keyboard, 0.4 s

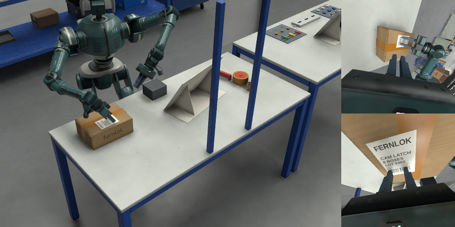R -338 1345 1735, 40 86 30, -60 1 80, 30. L -196 1203 1851, -56 71 -43, -56 -71 -43, 10. Base. Camera 1468, 0 60 80, 100 1 0

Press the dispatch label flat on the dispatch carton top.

R> a9 r28 s2
